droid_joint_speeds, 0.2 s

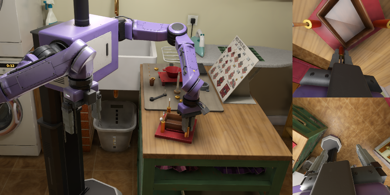R joints 148 97 60 122 -12 -157 110, 352 -414 309, 0 0 -100, -21 -98 0, 94. L joints 93 23 69 84 -61 -84 -134, 531 75 63, 0 0 -100, 62 79 0, 17. Torso joints 824. Base. Camera 873 -1079 851, -38 79 -48, 89 45 4

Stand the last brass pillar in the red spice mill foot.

[0.00, 0.00, 0.00, 0.00, 0.00, 0.00, 0.00, 0.00, 0.00, 0.00, 0.00, -0.01, -0.01, 0.01, 0.00, 0.65, 0.000, 0.000, 0.000, 0.00]
